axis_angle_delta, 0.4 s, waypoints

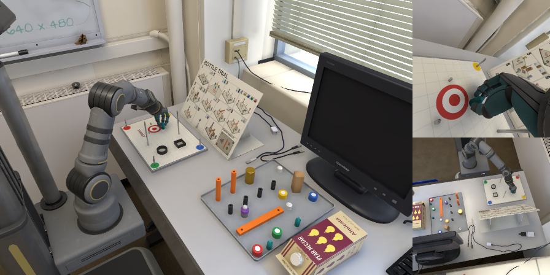R 452 327 773, 0 0 -100, 87 50 0, 13, tips 13 27 104, 21 51 105, 5 53 105. Base. Camera 16 -747 1541, 43 68 -60, 84 -54 -1

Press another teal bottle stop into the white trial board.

position: -0.1 0.0 0.1; rotation: -0.53 0.84 0.09 0.1; gripper: 2.4; thumb: 0.0 -0.6 0.0; index: 0.0 0.7 0.0; middle: 0.0 0.4 0.0
base: 0.0 0.0 0.0
